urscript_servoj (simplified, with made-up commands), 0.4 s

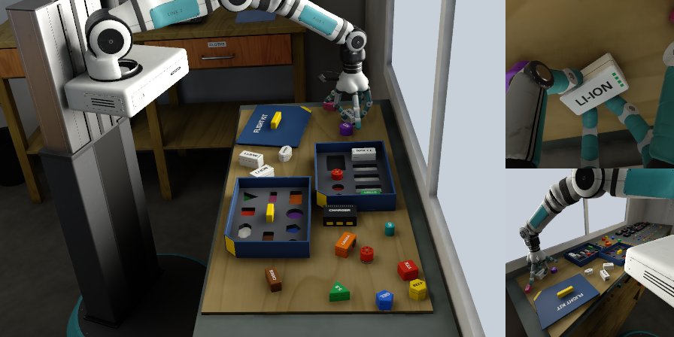R joints -40 73 51 0 55 -2, 603 456 843, 1 0 -100, 74 67 0, 34, tips 0 -25 147, 110 -36 132, 15 21 147, -14 20 147, -113 -37 129. Torso joints 761. Base. Camera 1053 -1244 1708, -37 77 -52, 92 39 -8
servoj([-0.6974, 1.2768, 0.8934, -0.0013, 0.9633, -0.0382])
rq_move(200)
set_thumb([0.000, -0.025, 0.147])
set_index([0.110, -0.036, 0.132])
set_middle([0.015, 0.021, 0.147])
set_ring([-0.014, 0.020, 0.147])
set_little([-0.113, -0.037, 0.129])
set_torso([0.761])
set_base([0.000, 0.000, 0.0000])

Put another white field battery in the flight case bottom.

servoj([-0.6977, 1.2741, 0.8981, -0.0013, 0.9615, -0.0379])
rq_move(230)
set_thumb([0.000, -0.006, 0.137])
set_index([0.103, -0.033, 0.138])
set_middle([0.005, 0.007, 0.139])
set_ring([-0.006, 0.008, 0.139])
set_little([-0.105, -0.034, 0.136])
set_base([0.000, 0.000, 0.0001])
